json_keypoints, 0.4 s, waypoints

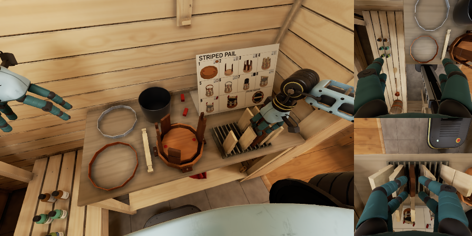R 333 -420 964, 0 0 -100, 1 100 0, 21, tips 19 -18 131, 19 18 131, -19 19 131, -19 -19 131. L 434 264 1153, 0 0 -100, 0 -100 0, 112, tips 19 66 131, 19 -66 131, -19 -66 131, -19 66 131. Base. Head -15 54. Camera 123 -20 1460, 56 -15 -81, -26 -96 0
{"right": {"points": [333.4, -419.8, 1083.8, 332.8, -440.1, 963.8, 333.0, -399.4, 963.8], "thumb": [18.6, -18.4, 131.4], "index": [18.6, 18.5, 130.9], "middle": [-18.6, 19.0, 131.3], "ring": [-18.6, -18.7, 131.3]}, "left": {"points": [434.8, 263.7, 1272.9, 434.5, 197.8, 1152.9, 434.4, 329.5, 1152.8], "thumb": [18.6, 66.1, 131.0], "index": [18.6, -66.1, 131.0], "middle": [-18.6, -66.1, 131.0], "ring": [-18.6, 66.1, 131.0]}, "base": [0.0, 0.0, 0.000], "head": [-0.266, 0.948]}

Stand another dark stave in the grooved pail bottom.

{"right": {"points": [332.2, -419.6, 1078.0, 332.7, -439.0, 958.0, 332.4, -400.4, 958.0], "thumb": [18.7, -15.4, 131.4], "index": [18.6, 16.0, 130.9], "middle": [-18.6, 16.0, 131.3], "ring": [-18.6, -15.7, 131.3]}, "left": {"points": [434.4, 264.2, 1272.9, 434.2, 198.2, 1153.0, 434.2, 329.9, 1152.8]}, "base": [0.1, 0.2, 0.000]}
